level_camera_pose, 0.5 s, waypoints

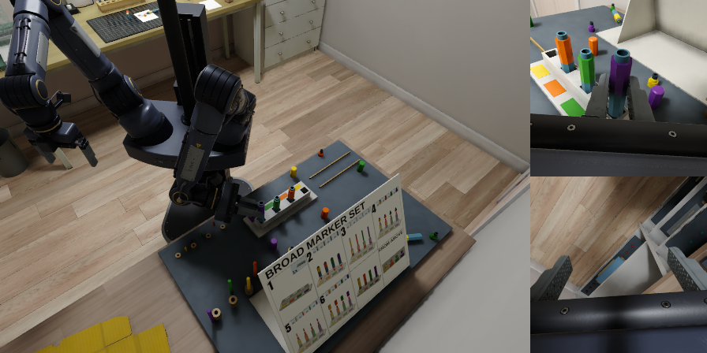R -518 649 564, 0 100 0, 100 0 -9, 110. L -6 779 489, 96 26 -12, -12 0 -99, 19. Base. Camera 1726, 1 78 62, 100 -2 0
R371662391500600500600500491110 L499695372596526488488500401019 B500500500

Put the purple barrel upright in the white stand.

L499697372596526488488500401017
